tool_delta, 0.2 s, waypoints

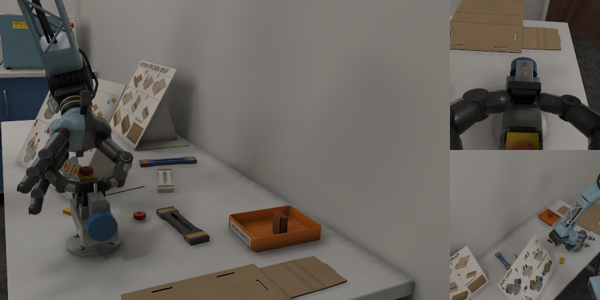R -232 281 760, 34 61 -72, -90 -1 -43, 29, tips 0 -29 159, 30 108 170, 0 24 161, -30 95 176. Base. Camera 399, 1 26 97, 100 -2 0

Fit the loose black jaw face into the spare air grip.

R497500503500497500485t500508496i500500500m500487494r500501500 B500500500
